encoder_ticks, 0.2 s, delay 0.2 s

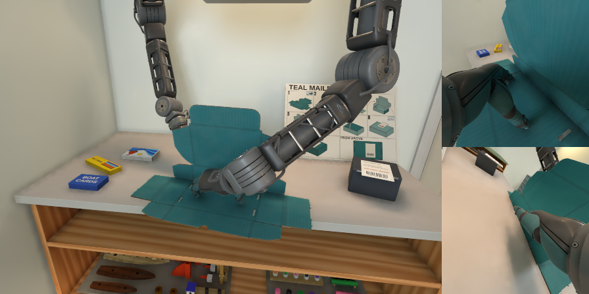R joints -66 24 -15 98 135 -19 -156, -19 -164 23, 12 14 -98, 62 76 18, 29, tips 55 104 75, 26 141 100, 5 154 102, -23 145 96. L joints 10 6 -60 65 68 -72 -67, 152 -62 21, -52 8 -85, 31 95 -10, 96, tips 16 10 123, 21 -104 124, 4 -105 125, -13 -106 122. Torso joints 591. Base. Camera 738 14 387, -92 -12 -36, -14 99 2
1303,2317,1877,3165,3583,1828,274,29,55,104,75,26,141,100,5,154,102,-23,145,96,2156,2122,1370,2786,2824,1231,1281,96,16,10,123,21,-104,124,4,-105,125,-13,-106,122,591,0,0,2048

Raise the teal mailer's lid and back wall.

1294,2461,1827,3132,3776,1786,110,29,55,104,74,27,143,97,5,154,102,-23,146,94,2158,2115,1364,2766,2816,1232,1283,85,12,5,123,21,-105,125,4,-104,126,-14,-94,124,592,0,0,2048
